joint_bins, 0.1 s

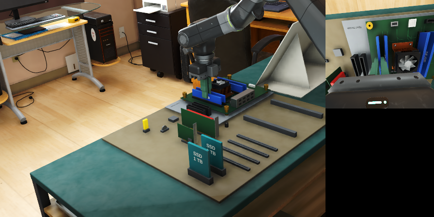R joints -3 57 57 0 67 3, 705 -31 59, 0 0 -100, -1 -100 0, 5. Torso joints 475. Base. Camera -230 970 670, 69 -58 -43, -68 -73 -10

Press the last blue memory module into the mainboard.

128 127 128 128 129 128 1 128 128 128 128
